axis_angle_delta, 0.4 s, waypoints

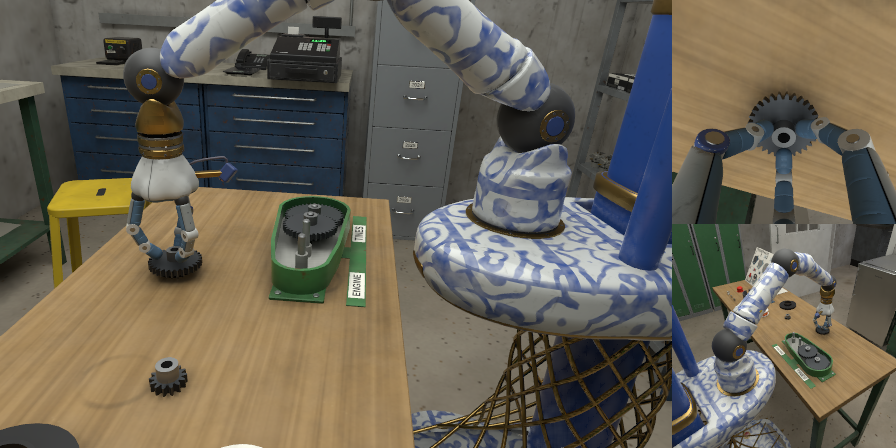R 616 45 43, -1 -1 -100, 27 96 -1, 27, tips 0 -21 147, 19 11 146, -19 11 146. Base. Camera 442 724 387, -10 -91 -40, -99 9 5

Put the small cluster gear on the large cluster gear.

position: -0.1 0.0 -0.2; rotation: -0.61 0.16 -0.77 0.1; gripper: 2.0; thumb: 0.0 0.2 0.0; index: -0.1 -0.1 0.0; middle: 0.7 -0.3 0.0
